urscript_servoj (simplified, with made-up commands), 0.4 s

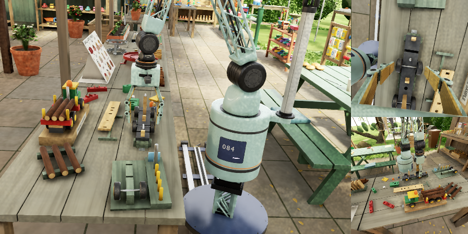R joints 56 23 141 0 15 -78, 294 -390 80, 0 -1 -100, 38 -93 1, 112. Torso joints 34. Base. Camera 1509 122 667, -88 -26 -40, -32 95 7
servoj([0.9735, 0.4097, 2.4636, -0.0068, 0.2622, -1.3538])
rq_move(93)
set_torso([0.034])
set_base([0.000, 0.000, 0.0000])

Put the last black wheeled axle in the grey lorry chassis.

servoj([0.8593, 0.3407, 2.3869, -0.0027, 0.4159, -1.2519])
rq_move(84)
set_base([0.000, 0.000, -0.0003])
